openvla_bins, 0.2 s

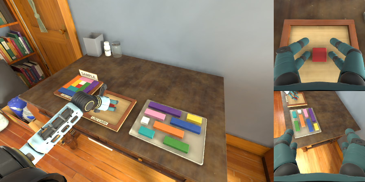R 466 23 327, -51 4 86, 68 -59 44, 112, tips 19 -66 131, 19 66 131, -19 66 131, -19 -66 131. L -144 67 727, 30 12 95, 90 29 -32, 46, tips 19 31 131, 19 -31 131, -19 -31 131, -19 31 131. Base. Camera 582, 0 -74 -67

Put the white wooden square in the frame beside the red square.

128 128 128 128 128 128 255 128 128 128 128 128 128 128 128 128 128 128 128 132 112 110 130 128 128 100 128 128 128 128 129 128 128 128 128 128 127 129 128 128 128
